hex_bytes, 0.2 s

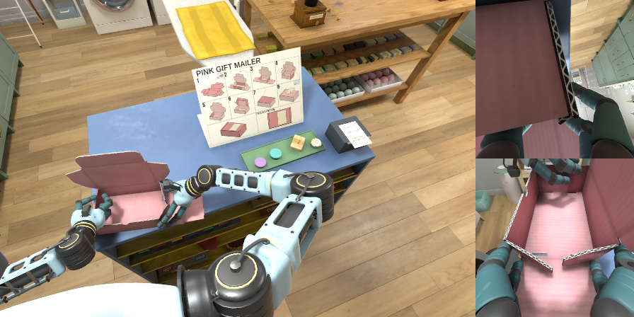R -229 799 346, -74 65 -15, -20 0 98, 112, tips 18 -69 130, 19 87 118, -19 64 131, -19 -60 133. L -438 766 342, -25 52 81, -96 -21 -17, 22, tips 18 26 131, 19 -13 132, -19 -24 131, -19 3 126. Base. Camera 1627, 2 83 56, 100 -2 0

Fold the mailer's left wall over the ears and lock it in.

7FE8098058008008000008008008008007D38188008008008008008007D38157E8800800800EDC8008008008008008008008008008007F17EB800800800
